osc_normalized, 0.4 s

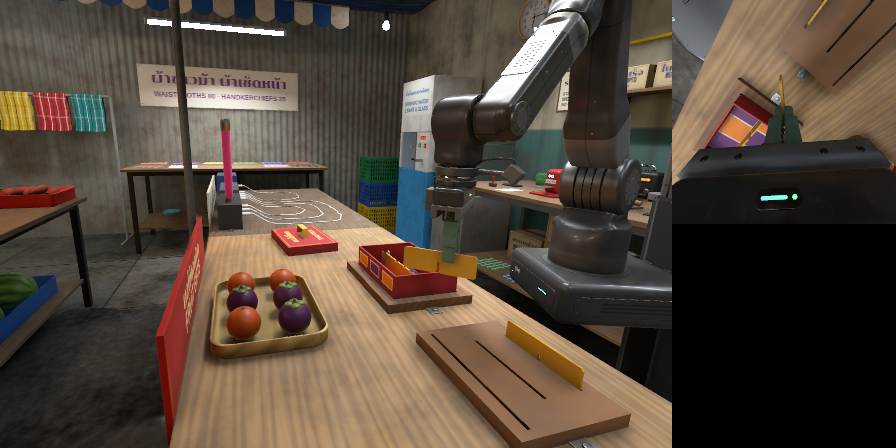R 412 203 120, 0 0 -100, 43 90 0, 2. Base. Camera 569 815 316, 6 -97 -24, -100 -7 1

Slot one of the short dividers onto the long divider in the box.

[0.118, -0.410, 0.000, -0.001, 0.005, 0.451, 1.00, 0.000, 0.000, 0.000]
